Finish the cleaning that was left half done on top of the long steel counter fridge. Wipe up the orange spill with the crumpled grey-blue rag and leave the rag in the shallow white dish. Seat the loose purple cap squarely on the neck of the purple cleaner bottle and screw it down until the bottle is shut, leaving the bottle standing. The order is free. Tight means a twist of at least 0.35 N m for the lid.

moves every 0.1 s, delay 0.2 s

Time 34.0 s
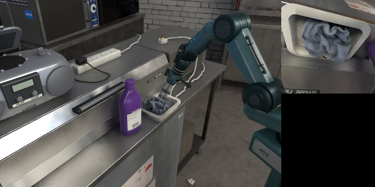C532 R528638481465593514463500407106t500417609i510583611m490582610e572551436

R501491498
R500498499
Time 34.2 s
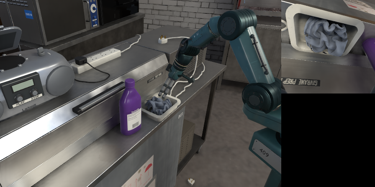C532 R529632480465593514463500407106t500417609i510583611m490582610e574548433

hold
hold
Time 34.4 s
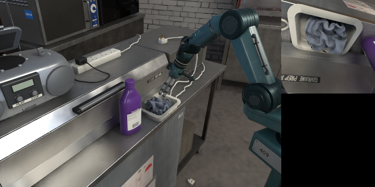C532 R529631480465593514463500407106t500417609i510583611m490582610e575547432

hold
hold
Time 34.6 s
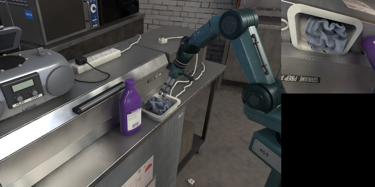C532 R529631480465593514463500407106t500417609i510583611m490582610e575547432

hold
hold
